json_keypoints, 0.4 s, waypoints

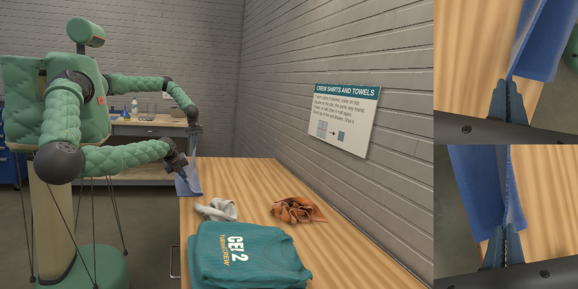R 588 -235 908, 44 39 -81, 88 0 48, 4. L 668 171 966, 13 -9 -99, -99 0 -13, 2. Base. Camera 542 -1461 1387, 16 96 -24, 99 -14 7
{"right": {"points": [534.7, -281.7, 1005.7, 577.0, -235.3, 902.7, 598.2, -235.4, 914.2]}, "left": {"points": [651.6, 181.4, 1084.6, 656.6, 170.8, 964.7, 678.9, 170.8, 967.7]}, "base": [0.0, 0.0, 0.000]}

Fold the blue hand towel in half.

{"right": {"points": [520.9, -282.7, 997.1, 565.5, -237.2, 894.7, 588.0, -237.2, 907.7]}, "left": {"points": [586.2, 184.2, 1063.5, 614.0, 173.9, 946.8, 633.0, 173.9, 953.0]}, "base": [0.1, 0.0, 0.000]}
